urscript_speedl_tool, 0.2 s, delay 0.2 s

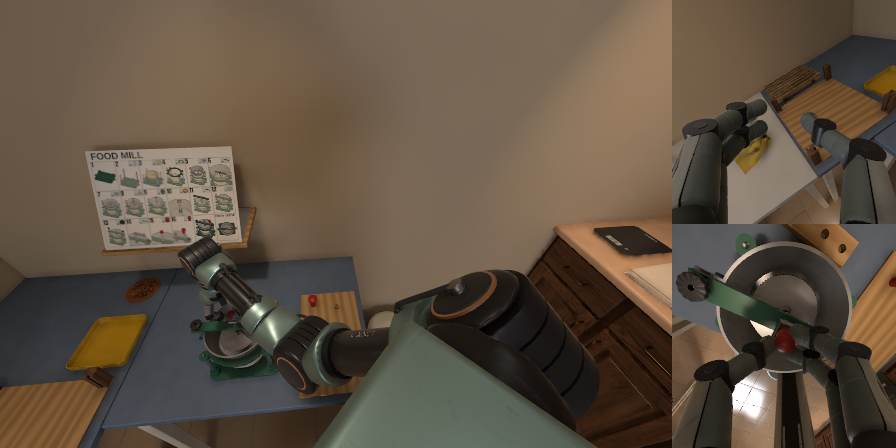R -295 655 386, 1 100 -1, 83 -1 56, 8, tips 0 -15 145, 12 13 146, -12 7 146. L -583 532 -58, -91 34 24, 36 39 85, 32, tips 0 25 145, 12 -24 147, -12 -24 147. Base. Head -48 40. Camera 896, 0 64 77, 100 0 0

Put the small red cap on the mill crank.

speedl(in_tool([0.000, 0.003, 0.001, 0.00, 0.00, 0.00]), a=5) # right
rq_move(255) # right
set_thumb([0.000, 0.000, 0.000]) # right
set_index([0.000, 0.000, 0.000]) # right
set_middle([0.000, 0.000, 0.000]) # right
speedl(in_tool([0.000, 0.000, 0.000, 0.00, 0.00, 0.00]), a=5) # left
rq_move(189) # left
set_thumb([0.000, 0.000, 0.000]) # left
set_index([0.000, 0.000, 0.000]) # left
set_middle([0.000, 0.000, 0.000]) # left
set_base([0.000, 0.000, 0.00])
set_head([0.00, 0.00])
